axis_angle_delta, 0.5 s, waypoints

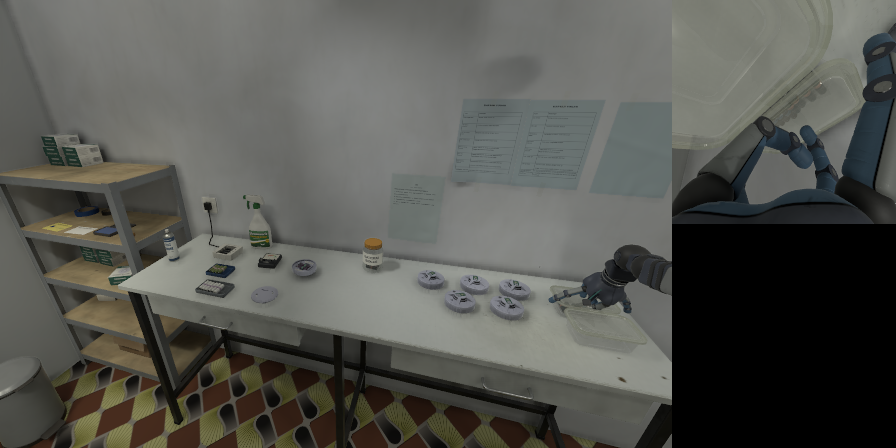R 312 -23 53, 39 0 -92, 92 0 39, 0, tips 0 27 99, 101 0 138, 2 40 144, -101 0 138. Base. Camera -656 526 693, 88 26 -40, 28 -96 -2

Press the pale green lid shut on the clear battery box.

position: 0.5 0.1 0.7; rotation: 0.18 0.98 -0.04 2.7; gripper: 0.0; thumb: 0.0 0.0 0.0; index: 0.1 0.0 0.0; middle: 0.0 -0.3 0.2; ring: 0.0 0.0 0.0
base: 0.0 -0.1 0.0
